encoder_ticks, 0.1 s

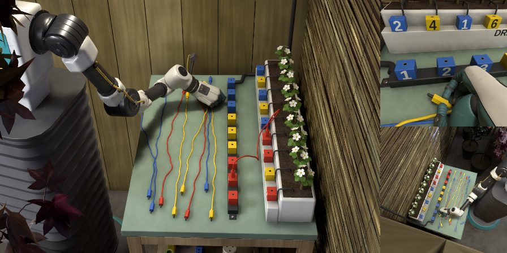R joints 15 14 57 -36 -53 128, 511 -474 2, 54 -10 -83, -17 -98 0, 1, tips 19 35 106, 19 57 107, 7 44 67, -10 40 59, -21 40 54. Torso joints 438. Base. Camera -1042 -934 1242, 71 27 -65, 32 -95 -4
2222,2206,2695,1634,1440,3504,1,19,35,106,19,57,107,7,44,67,-10,40,59,-21,40,54,438,0,0,2048

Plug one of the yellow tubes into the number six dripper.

2174,2215,2808,1668,1383,3468,0,21,56,93,23,37,94,7,44,64,-10,40,58,-21,40,52,439,0,0,2048
